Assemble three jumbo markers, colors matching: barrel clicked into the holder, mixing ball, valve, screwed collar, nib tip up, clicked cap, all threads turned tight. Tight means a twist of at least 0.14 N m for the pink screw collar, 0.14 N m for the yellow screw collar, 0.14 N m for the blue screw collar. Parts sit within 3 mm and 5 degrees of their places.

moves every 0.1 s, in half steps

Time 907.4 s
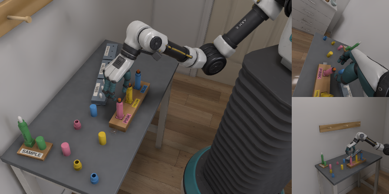C545 R487673420498600497432496427039t515520624i524574626m506574625r490540566l478539559e572660458

R493480511502476498500
R495486507502482500500
R496492504500488500500
R500496502500494500500
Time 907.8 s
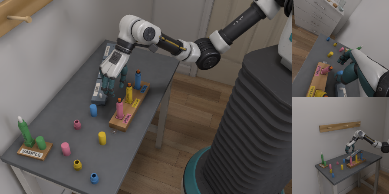C545 R485671422499600497442497419039t515520624i524574626m506574625r490540566l478539559e567656461

hold
hold
hold
B502502500
B506509500
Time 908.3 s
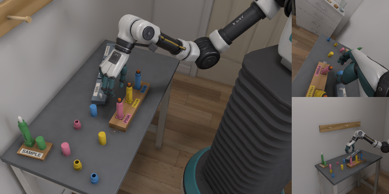C545 R485671422499600497443497418039t515520624i524574626m506574625r490540566l478539559e567656461

B513520500
B520530500
B526539499
B530546499
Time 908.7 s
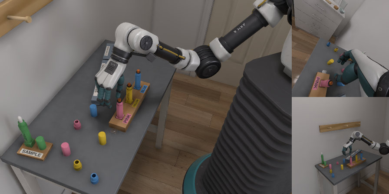C545 R483671406499600497442497418039t515520624i524574626m506574625r490540566l478539559e565656447

B534552499
B536555500
B536556500
B536555499
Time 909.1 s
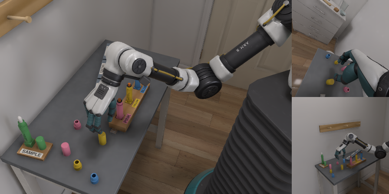C545 R478671378499600498442497418039t515520624i524574626m506574625r490540566l478539559e561656421

B534551499
B530546499
B525538500
B520530500
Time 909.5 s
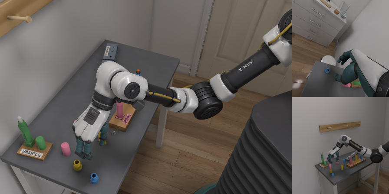C545 R475671357499600498442498418039t515520624i524574626m506574625r490540566l478539559e558656398

B513520500
B507511500
hold
hold
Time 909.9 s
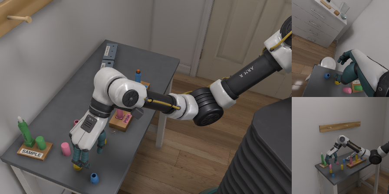C545 R474671352499600498442497418039t515520624i524574626m506574625r490540566l478539559e557656391

hold
hold
hold
hold
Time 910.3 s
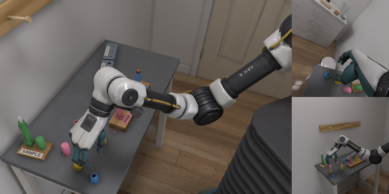C545 R474671352499600497442497418039t515520624i524574626m506574625r490540566l478539559e557656391

hold
hold
R498506504500496500500
R493520509500492500500
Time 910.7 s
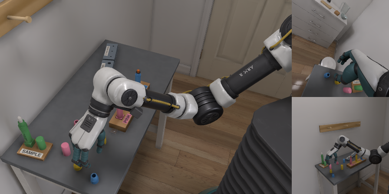C545 R474672353499600497444498417039t515520624i524574626m506574625r490540566l478539559e556656391

R491540509502486500500
R493554509502482500500
R498566504502478500500
R500570502502476500500
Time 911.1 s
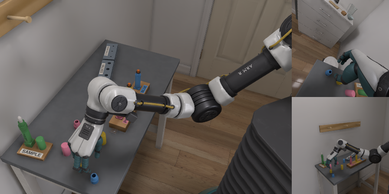C545 R472684354500600499455499411039t515520624i524574626m506574625r490540566l478539559e556656393

R502562500502478500500
R502548500502484502500
R502532500502490502500
R504518498500494500500
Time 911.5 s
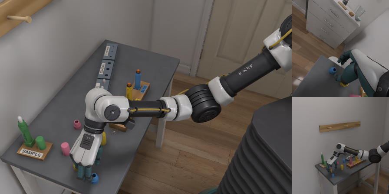C545 R472694355500600500464500407039t515520624i524574626m506574625r490540566l478539559e555655393

R502506498500496500500
hold
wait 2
R504496500
R504500500500500502500
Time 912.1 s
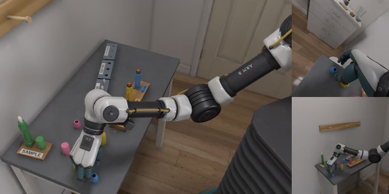C545 R472695355500600500466500406039t515520624i524574626m506574625r490540566l478539559e555655393

R504508500
R504518500
R502526500
R502532498
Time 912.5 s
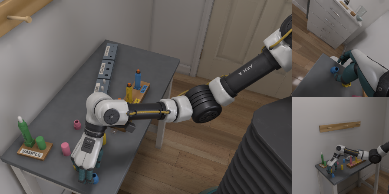C545 R472698355500600500466500406039t515520624i524574626m506574625r490540566l478539559e556655393

R502534498
R504532500
R502524500
R502516500
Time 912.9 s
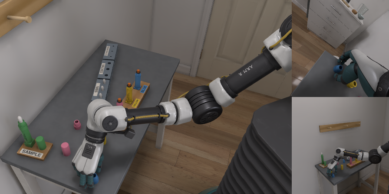C545 R472705355500600500466500406039t515520624i524574626m506574625r490540566l478539559e556656392

R502508500
hold
hold
hold
Rt500505500i500494500m500495500
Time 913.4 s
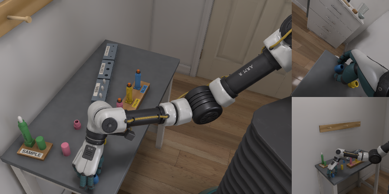C545 R472707355500600500466500406039t515520624i524574626m506574625r490540566l478539559e556656392

hold
Ri500494500m500495500
Rt500504500i500494500m500495500
Rt500504500i500494500m500495500
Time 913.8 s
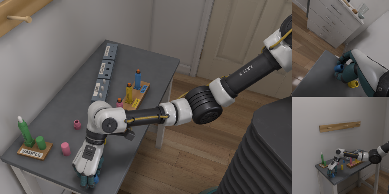C545 R472707355500600500466500406026t515526624i524565626m506567625r490540566l478539559e556656392

Ri500494500m500495500
Rt500501500i500493499m500495500
Rt500499500i500499499m500495500
Rm500495500
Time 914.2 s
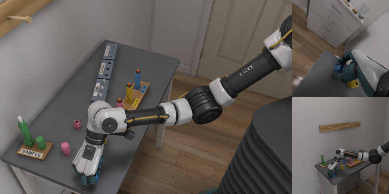C545 R472707355500600500466500406022t515524625i524562625m506562626r490540566l478539559e556656392

Rt500506499i499497499m500500499
Rt501511498i499494499m500499499r500500497l501501498
Rt500508499i499496500m500501499
R502488500i499496499m500498499r500500497l501500497
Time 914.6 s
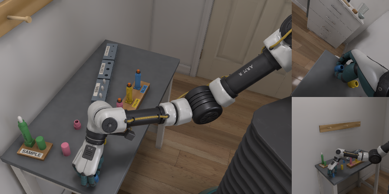C545 R472707355500600500466500406021t515527625i524562626m506563625r490540563l479540558e556656392

R502476500500496500500t500507499i499495499r500500497l500500498
R496458502500490500500l500500498
R485440507500484500500t501507498r500501498l500500498
R473430512500480500500
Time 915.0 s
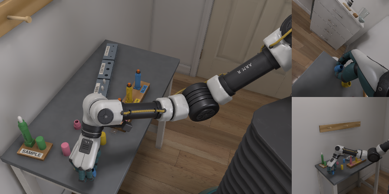C545 R470700356499600500471500404020t515527625i524561626m506563625r491540561l479540555e553653392

R467432517500476500500r499501498l500501498
R466438519500478500500
R469448517500482498500
R477460512500486498500
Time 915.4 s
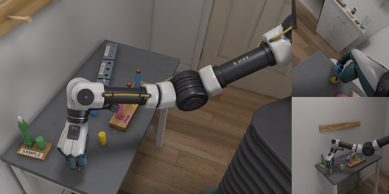C545 R463687360500600500487500401020t515527624i524561626m506563625r490541559l478541553e543641392

R485474507500490500500
R494486505
hold
hold
hold
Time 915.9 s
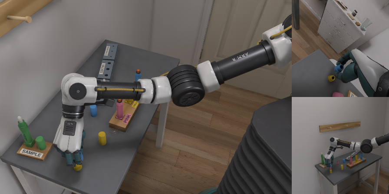C545 R461685361500600500490500400020t515527624i524561626m506563625r490541559l478541553e539635391

B500500497
B500500487
B500500472
B500501457
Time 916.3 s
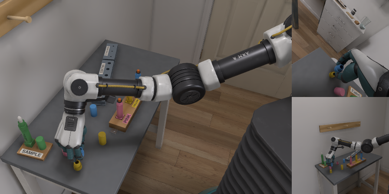C545 R461685367500600500486500401020t515527624i524561626m506563625r490541559l478541553e541636395

B500501445
B500501436
B500501429
B500501426
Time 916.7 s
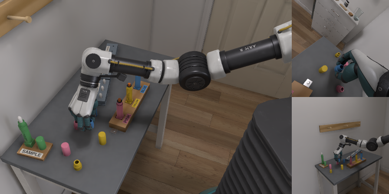C545 R466685398500600500469500405020t515527624i524561626m506563625r490541559l478541553e549636410

B500501425
R502494498 B500501429
Rt502506499i499494498r500501499 B500501436
B500501445
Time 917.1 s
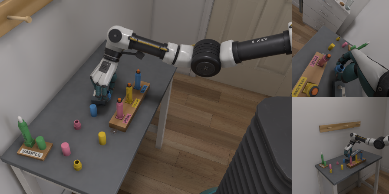C545 R477685432500600500449500414020t515527624i524561626m506563625r490541559l478541553e561635427

B500501457
B500500470
Rt501508499m500499500 B500500485
hold
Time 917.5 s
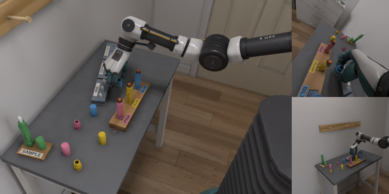C545 R485685446500600500442500419020t516526624i524561626m506562625r490542558l478541553e568635433

hold
Rt501508498
Rl500500499
hold
